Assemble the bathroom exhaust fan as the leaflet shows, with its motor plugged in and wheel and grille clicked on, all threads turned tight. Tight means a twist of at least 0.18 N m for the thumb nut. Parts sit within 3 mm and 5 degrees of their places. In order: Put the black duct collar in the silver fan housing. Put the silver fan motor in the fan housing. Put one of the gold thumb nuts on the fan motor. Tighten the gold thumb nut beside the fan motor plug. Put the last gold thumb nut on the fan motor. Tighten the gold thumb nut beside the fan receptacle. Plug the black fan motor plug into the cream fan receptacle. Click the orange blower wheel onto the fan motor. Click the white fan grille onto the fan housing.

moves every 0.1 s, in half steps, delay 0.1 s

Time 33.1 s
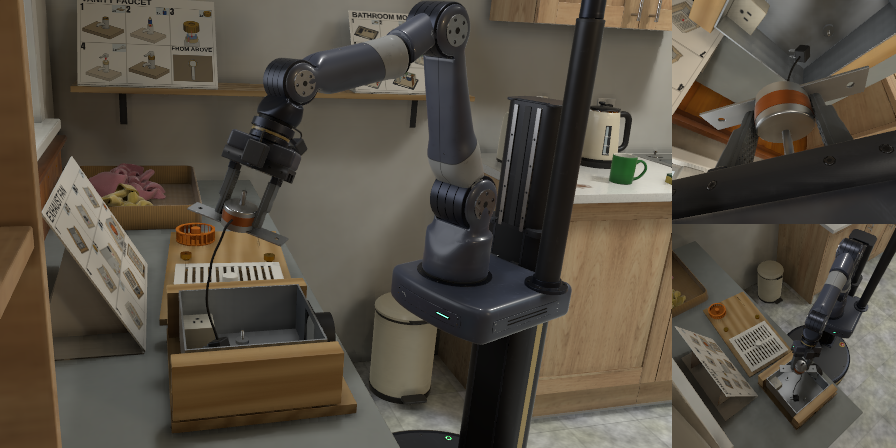C518 R469580495469591472593522470054e551504562

R478520502501450502500
R474534504500448500500
R479540504498456501500
R492548503497482499500
R504550502496510498500
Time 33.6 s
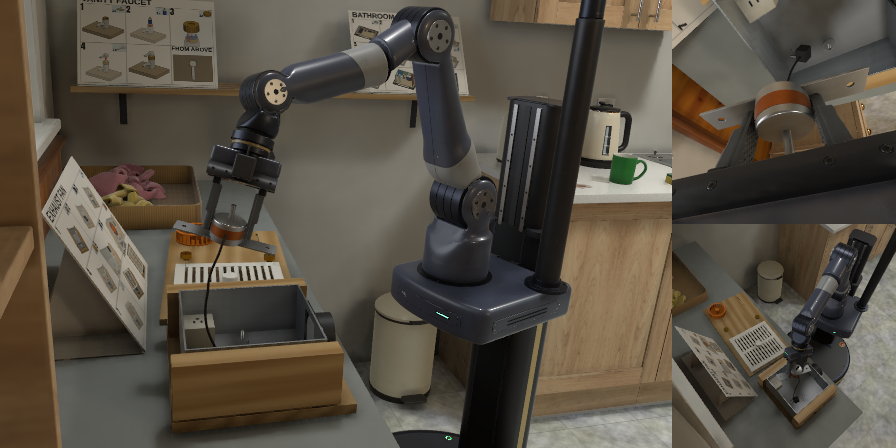C518 R464587495480591463597523504054e543507560

R512540500493542497500
R514530500491564494500
R517522501489572493500
R518524503487574491500
R520524502487572491500
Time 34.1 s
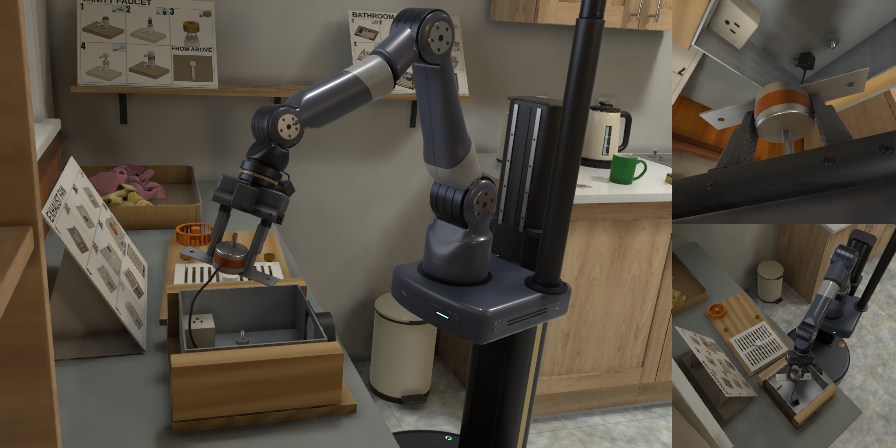C518 R466598495470590467592517464054e544507558

R520524502487572491500
R520524502490572492500
R518524503490572492500
R517530504490566492500
R515536505490556495500
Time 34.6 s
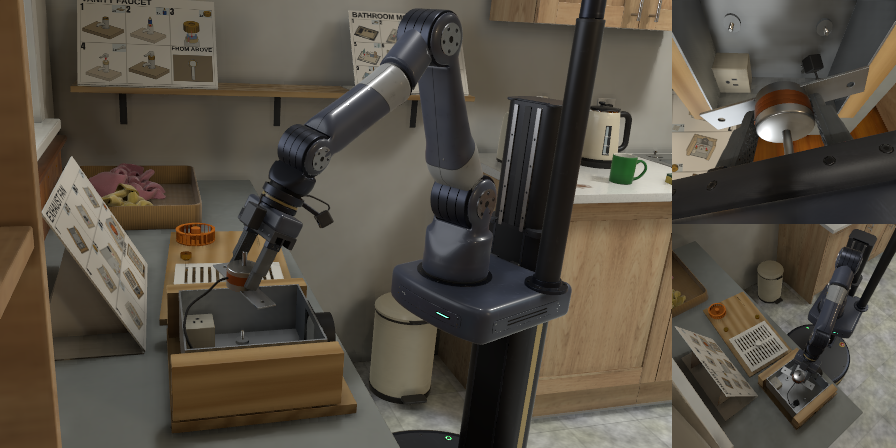C518 R471606495459590483550506413054e546508554

R511556503493534497500
R508574502
R504574502
R502560503
R501540502
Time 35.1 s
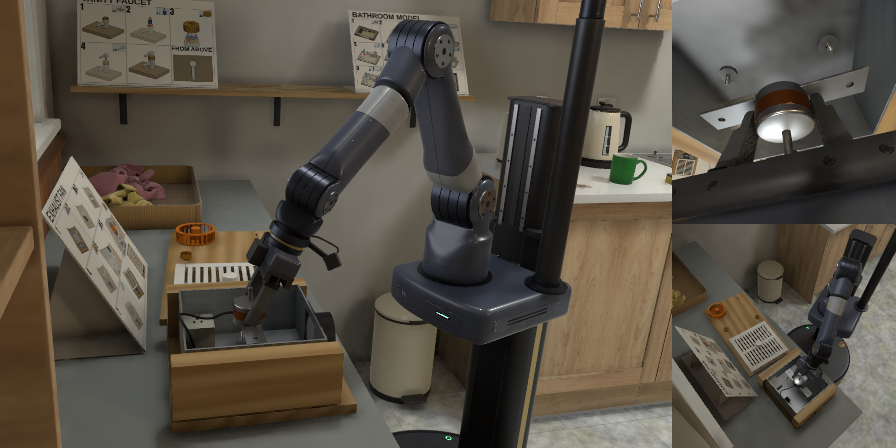C518 R473624495458590490525501403054e540515545

R504528502
R504518502
R502512503
hold
hold
